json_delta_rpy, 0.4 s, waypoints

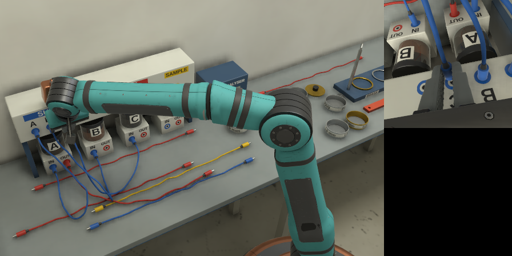R 549 632 208, 50 6 -87, -13 99 0, 12. Camera -466 633 1056, 69 -27 -67, -36 -93 1

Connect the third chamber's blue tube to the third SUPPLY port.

{"arm": {"position": {"x": 16.0, "y": 2.0, "z": 0.0}, "rotation": {"roll": 0.0, "pitch": 0.0, "yaw": 0.1}, "grip": 0.00}}
